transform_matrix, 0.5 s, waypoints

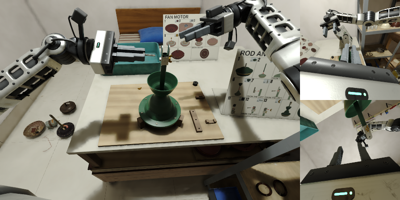R 558 -43 345, -31 90 -32, -94 -25 23, 46. L 430 84 337, 18 -98 -8, -94 -14 -32, 9. Base. Head 8 49. Camera 117 12 513, 65 10 -75, 15 -99 0
right matrix: -0.132 -0.940 -0.314 0.558 -0.370 -0.247 0.895 -0.043 -0.919 0.235 -0.315 0.345; gripper: 0.046
left matrix: -0.299 -0.938 0.175 0.430 -0.132 -0.141 -0.981 0.084 0.945 -0.316 -0.081 0.337; gripper: 0.009
base: 0.000 0.000 0.000
head: 0.146 0.851

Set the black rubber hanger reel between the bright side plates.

right matrix: 0.182 -0.924 -0.337 0.558 -0.528 -0.381 0.759 -0.064 -0.829 0.040 -0.557 0.296
left matrix: -0.331 -0.922 0.203 0.441 -0.070 -0.190 -0.979 0.092 0.941 -0.339 -0.002 0.345; gripper: 0.000
head: 0.144 0.850
